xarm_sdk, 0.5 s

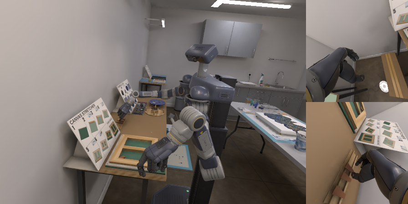R 583 -191 52, 46 -1 -89, 2 100 1, 14, tips 15 26 125, 15 66 125, 6 44 74, -10 41 65, -21 39 60. L 271 553 212, 1 0 -100, -92 -39 -1, 58, tips 15 -10 125, 23 -83 125, 7 -83 125, -10 -40 66, -22 -39 59. Base. Camera 274 1039 626, 4 -95 -31, -99 -7 9
right.set_servo_cartesian([582.6, -191.1, 51.6, 179.7, 27.6, 178.4])
right.set_gripper_position(122)
right.move_thumb(15.3, 26.1, 124.6)
right.move_index(15.2, 66.4, 125.3)
right.move_middle(5.9, 43.5, 73.9)
right.move_ring(-9.9, 40.7, 65.5)
right.move_little(-21.2, 38.5, 59.7)
left.set_servo_cartesian([271.1, 553.1, 211.8, -179.7, -0.3, -67.2])
left.set_gripper_position(514)
left.move_thumb(15.3, -10.1, 124.6)
left.move_index(23.2, -82.9, 125.5)
left.move_middle(6.6, -83.2, 125.4)
left.move_ring(-9.9, -40.1, 66.1)
left.move_little(-21.5, -38.8, 59.5)
base.move(0.0, 0.0, 0.0)

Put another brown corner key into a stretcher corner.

right.set_servo_cartesian([582.5, -190.9, 47.5, 179.8, 27.7, 177.9])
right.set_gripper_position(123)
right.move_thumb(15.5, 26.1, 124.6)
right.move_index(15.0, 66.8, 125.3)
right.move_middle(6.2, 43.2, 73.4)
right.move_ring(-9.9, 40.8, 65.3)
right.move_little(-21.0, 38.6, 59.7)
left.set_servo_cartesian([269.7, 552.9, 212.3, -179.5, -0.3, -67.2])
left.set_gripper_position(518)
left.move_thumb(15.2, -10.3, 124.6)
left.move_index(23.2, -83.1, 125.5)
left.move_middle(6.6, -83.4, 125.4)
left.move_ring(-9.9, -40.1, 66.2)
left.move_little(-21.3, -38.8, 59.5)
base.move(0.1, 0.1, 0.0)
